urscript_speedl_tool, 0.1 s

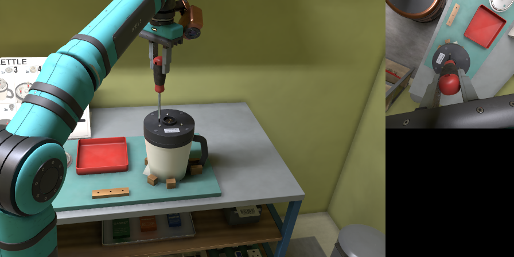R -60 405 921, 0 100 0, -79 0 61, 31. Base. Camera 811, 4 54 84, 100 -7 0

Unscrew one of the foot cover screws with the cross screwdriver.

speedl(in_tool([0.001, 0.005, 0.004, 0.00, 0.00, 2.05]), a=5)
rq_move(205)
set_base([0.000, 0.000, 0.00])
